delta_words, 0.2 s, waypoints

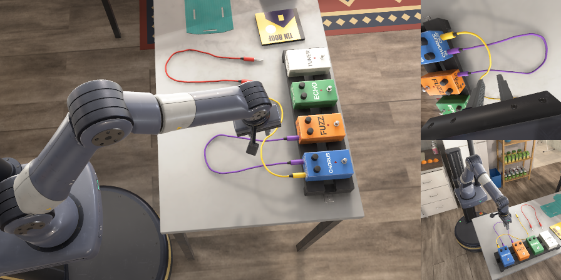R 108 1038 451, 16 98 9, -97 17 -17, 28. Base. Camera 1162, -2 92 38, 100 2 0

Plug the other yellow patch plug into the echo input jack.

R left 16 down 3 away 20 tipaway 2 cw 14 tipleft 7 B500500500
